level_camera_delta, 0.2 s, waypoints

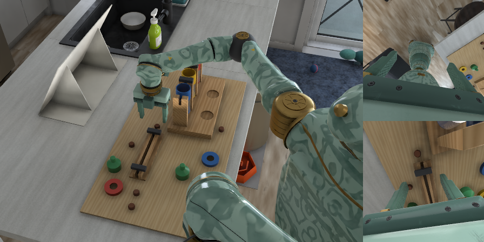R -91 955 957, 0 100 1, 96 0 -26, 70. L 47 686 306, 0 100 0, -40 0 92, 110. Base. Camera 1983, 0 71 70, 100 0 0

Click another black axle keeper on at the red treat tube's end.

R500530501500500501500 L500500500 B500500500
